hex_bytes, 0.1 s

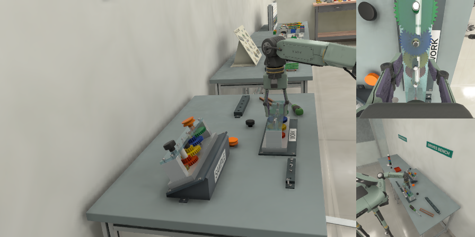R 326 464 1340, 0 100 0, 95 0 -30, 52. Base. Camera 568, -4 32 95, 99 11 0

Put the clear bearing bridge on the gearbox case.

80080080080380980E787800800800
